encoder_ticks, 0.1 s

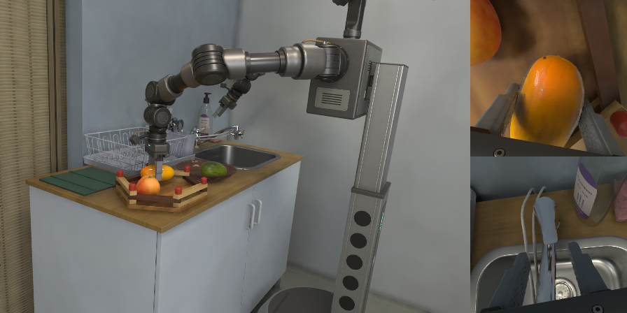R joints 96 24 -118 79 -43 -17 -42, 735 -207 1047, 59 6 -81, 11 -99 0, 45. L joints 84 49 -115 67 -61 7 -11, 545 508 910, 0 0 -100, 85 -53 0, 65. Torso joints 862. Base. Camera -288 1507 1311, 45 -86 -24, -87 -48 9
3145,2319,705,2947,1564,1852,1573,45,3000,2608,739,2811,1359,2132,1921,65,862,0,0,2048

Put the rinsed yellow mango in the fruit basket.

3145,2320,706,2948,1564,1851,1573,45,2978,2601,740,2795,1378,2130,1918,63,862,0,0,2048
